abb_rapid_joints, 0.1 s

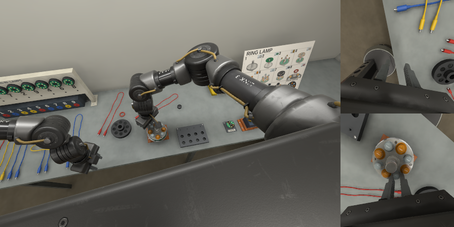R joints 74 -3 -111 78 -68 -12 131, 457 2 858, 0 0 -100, -65 76 0, 16. L joints 79 38 -126 125 -57 -31 53, 329 270 872, 0 0 -100, 89 -45 0, 38. Torso joints 866. Base. Head -15 60. Camera 115 -17 1545, 48 -13 -87, -26 -97 0
T_ROB_R: MoveAbsJ [73.8,-3.2,-110.6,77.5,-67.5,-11.6,130.8], vmax, fine, tool0;
T_ROB_R: g_MoveTo 15.9;
T_ROB_L: MoveAbsJ [78.6,38.4,-126.0,124.9,-57.1,-30.8,53.5], vmax, fine, tool0;
T_ROB_L: g_MoveTo 38.3;
Set_torso [865.5];
Set_base [0.0,0.0,0.0];
Set_head [-15.0,59.9];

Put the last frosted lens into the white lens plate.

T_ROB_R: g_MoveTo 30.9;
Set_base [0.2,0.0,0.0];
